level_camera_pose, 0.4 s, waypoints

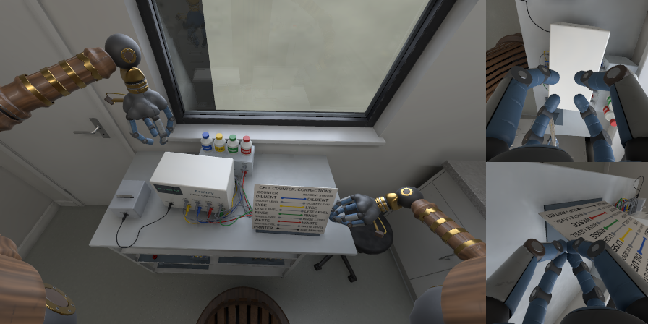R 403 826 369, -77 64 2, -43 -55 71, 5, tips 0 -12 180, 11 0 179, 0 13 180, -12 0 180. L -313 491 530, 0 100 -7, -69 5 72, 40, tips 0 30 178, 30 0 179, 0 -30 179, -30 0 179. Base. Head 0 50. Camera 1757, 0 77 64, 100 0 0
R601706342423564502457445571005t500500500i500500500m500500500r500500500 L422623383500600493431505572040t500500500i500500500m500500500r500500500 B500500500 E500500

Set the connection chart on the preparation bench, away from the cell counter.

R596706343423564502457445571000t500502499i498501500m500497499r503500499 Lm500499500r499500500
